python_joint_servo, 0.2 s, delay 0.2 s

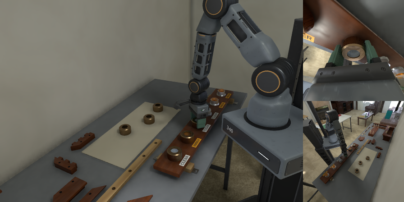R joints 64 36 136 2 7 120, 191 -264 864, 0 0 -100, -10 -99 0, 57. Torso joints 587. Base. Camera 705 584 1474, -29 -85 -45, -93 36 -6
arm.servo_j([1.112, 0.635, 2.376, 0.033, 0.130, 2.098])
arm.gripper.move(0.057)
torso.move(0.587)
base.move(0.000, 0.000, 0.000)

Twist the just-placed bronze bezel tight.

arm.servo_j([1.112, 0.635, 2.376, 0.034, 0.129, 2.114])
arm.gripper.move(0.070)
